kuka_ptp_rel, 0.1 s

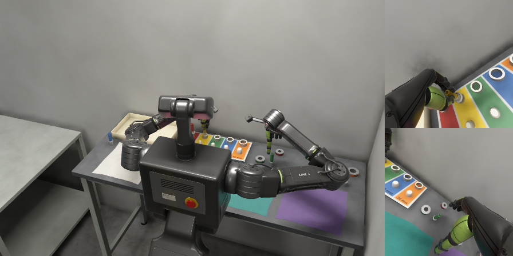R joints 71 58 -52 129 -119 96 -120, 439 -222 166, 0 0 -100, 100 0 0, 96, tips 15 -12 123, 21 106 124, 4 106 125, -13 107 122, -28 104 102. L joints 64 30 -55 93 40 -86 47, 590 142 80, 0 0 -100, -100 1 0, 4, tips 15 -36 124, 24 -54 126, 5 -58 125, -10 -43 56, -22 -42 51. Torso joints 386. Base. Camera -885 -416 1172, 76 32 -57, 36 -93 -5

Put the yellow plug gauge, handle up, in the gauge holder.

L: PTP_REL {A1 -0.14, A2 -0.01, A3 -0.05, A4 -0.07, A5 -0.11, A6 0.17, A7 0.01}
L: GRIP(0.0)
